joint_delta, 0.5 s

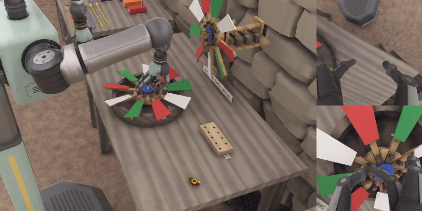R joints 102 12 -119 85 -63 18 12, 551 -53 103, -6 3 -100, -88 48 6, 0, tips 0 -8 144, 23 91 138, 0 4 144, -23 89 139. L joints 114 74 -119 135 -78 2 74, 361 322 142, 1 -6 -100, -24 97 -6, 65, tips 0 42 145, 23 -103 129, 0 -41 146, -23 -102 129. Torso joints 746. Base. Camera -103 -1148 1049, 40 66 -63, 86 -51 1

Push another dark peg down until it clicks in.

R518501498509498514506500t500502498i500510491m500498498r500514490 L500500500499500501500501t500500500i500500500m500500500r500500500 B500500500
